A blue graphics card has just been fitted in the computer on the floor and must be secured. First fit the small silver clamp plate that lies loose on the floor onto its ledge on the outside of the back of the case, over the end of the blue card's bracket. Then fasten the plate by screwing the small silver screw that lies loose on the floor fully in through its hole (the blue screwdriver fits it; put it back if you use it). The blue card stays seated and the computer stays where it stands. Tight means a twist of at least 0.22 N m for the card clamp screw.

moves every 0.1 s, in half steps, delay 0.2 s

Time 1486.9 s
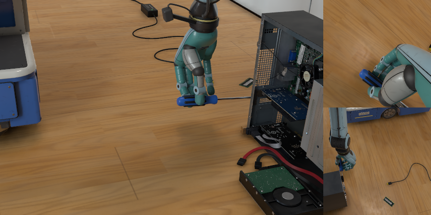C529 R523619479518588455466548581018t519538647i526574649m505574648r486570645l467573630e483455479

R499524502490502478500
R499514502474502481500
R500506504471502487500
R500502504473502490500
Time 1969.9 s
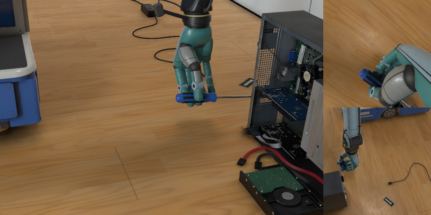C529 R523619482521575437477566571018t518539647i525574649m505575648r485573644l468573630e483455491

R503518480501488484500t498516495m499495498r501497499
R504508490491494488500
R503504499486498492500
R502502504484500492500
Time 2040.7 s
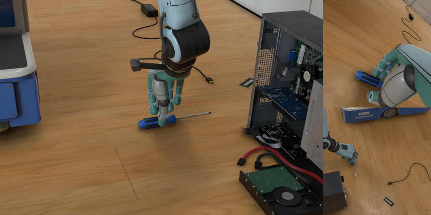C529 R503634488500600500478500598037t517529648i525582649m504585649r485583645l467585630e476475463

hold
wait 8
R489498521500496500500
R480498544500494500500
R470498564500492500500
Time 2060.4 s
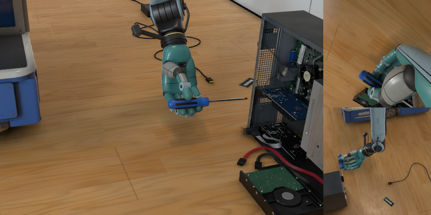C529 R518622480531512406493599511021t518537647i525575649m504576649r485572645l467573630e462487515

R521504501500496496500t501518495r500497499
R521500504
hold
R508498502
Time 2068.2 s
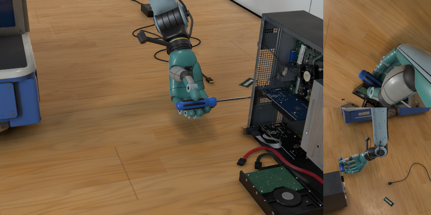C529 R523624482531507405498600506021t519537648i525575649m505576649r485571645l467573630e458496515

R508486491536492510500t497518493i499490497
R510488480520486505500
R509494482496488500500
R509500489475492491500
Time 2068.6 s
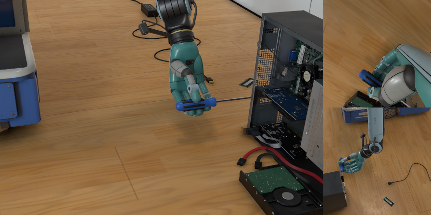C529 R523623481533526409493597524020t519538648i525575649m505576649r485572645l467573630e465483512

R508506498462498486500
R507506504457500483500
R505498510464504490500
R502490515476508497500
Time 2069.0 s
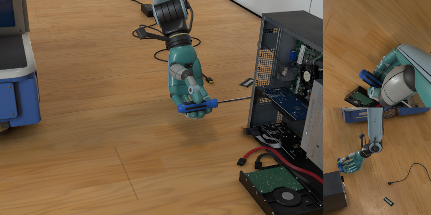C529 R524623479537511408496599510020t519538647i524575649m505576649r485572644l467573630e461490513

R502488515
hold
hold
R505496503500502500500
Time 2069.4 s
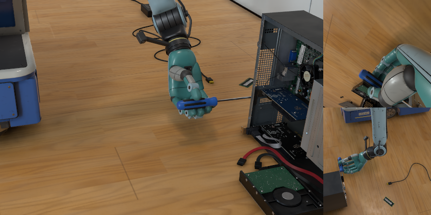C529 R523622481534501406497600500020t519538647i524575649m505576649r485572645l467573630e457497515

hold
hold
hold
R506490506499504502500
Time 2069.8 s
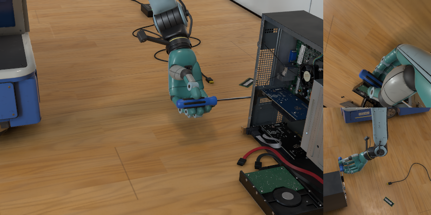C529 R523622481534501406496600500020t519538647i524575649m505576649r485572645l467573630e457498515

R505486510501508506500
R507484511513508510500
R506484509528506512500
R507482504541504514500
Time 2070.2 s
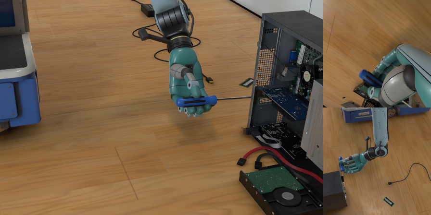C529 R523621482531503405493600501020t519538647i524575649m505576649r485572645l467573630e458497516

R507484500546502509500
R507496488539494501500
R508510479525488490500t497517495m500494497
R507516481501488484500
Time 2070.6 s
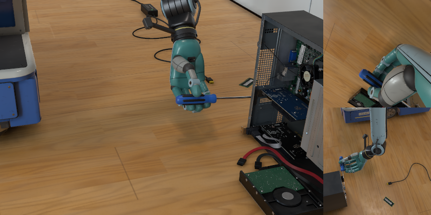C529 R523621482530524408487597521019t519538647i524575649m505576649r485572645l467573630e466481513

R506516490478492482500
R506512499462496481500
R507508504457500483500
R505500510464504490500
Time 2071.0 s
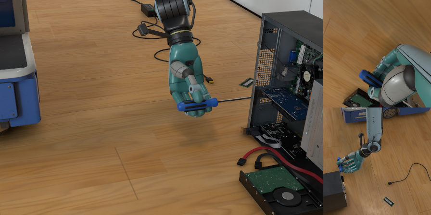C529 R524623479537517408494599516019t518538647i524574648m505575648r485572645l467573630e463486512

R502492515478508498500
R503488514
R503490511
hold
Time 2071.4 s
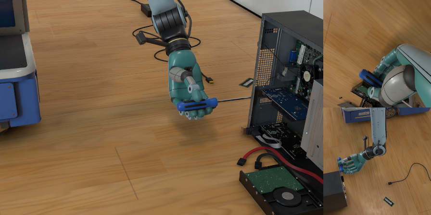C529 R523622480534502406497600501019t518538647i524574648m505575648r485572645l467573630e457497515

hold
hold
R505492508498504503500
R504488512500508507500t498517495i500492498m500495499r501495498
R506486513513508510500
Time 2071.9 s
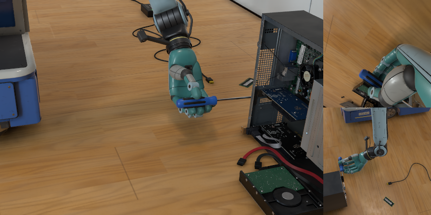C529 R523622481534501406496600500019t518538647i524574648m505575648r485573645l467573630e457498515

R506484509529506511500
R507484504542504512500
R506486499546502509500
R507496488538494503500
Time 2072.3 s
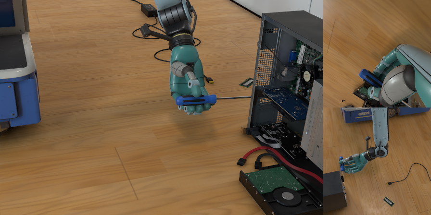C529 R523621482530510405491599507019t518538647i525574649m505575649r485572645l467573630e462490515

R508508479524486491500
R507516481499486486500
R506516490478490482500
R506512499462496481500
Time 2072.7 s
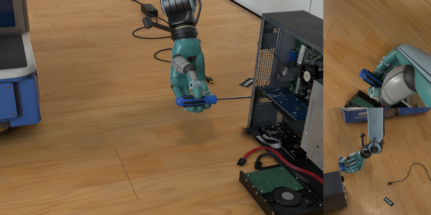C529 R523622480533527410489596524019t518538647i525574649m505575649r485573645l467573630e466480511

R505508503458500481500
R504500509464504490500
R502492515478508498500
R502488515
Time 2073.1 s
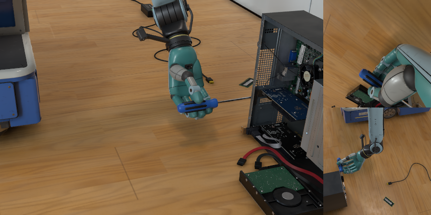C529 R524623479537508407497600507018t518538647i525574649m505575649r485572644l467573630e459494514

hold
hold
hold
hold
